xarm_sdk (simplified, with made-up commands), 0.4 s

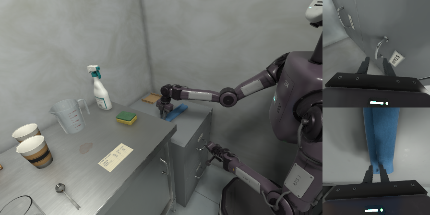R 713 -146 749, 18 13 -98, -95 29 -14, 18. L 389 -134 565, 44 -68 -58, 69 -15 71, 40. Base. Camera 329 652 1401, 37 -76 -54, -92 -38 -9
right.set_servo_cartesian([712.7, -146.2, 749.0, -171.9, 9.9, -105.6])
right.set_gripper_position(142)
left.set_servo_cartesian([388.9, -134.0, 565.4, 129.4, 23.8, 51.4])
left.set_gripper_position(308)
base.move(0.0, 0.0, 0.0)

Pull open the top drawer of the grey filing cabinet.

right.set_servo_cartesian([724.4, -153.0, 760.8, -166.4, 8.8, -105.2])
left.set_servo_cartesian([389.0, -134.0, 565.4, 129.4, 23.8, 51.4])
base.move(-0.1, 0.1, 0.0)
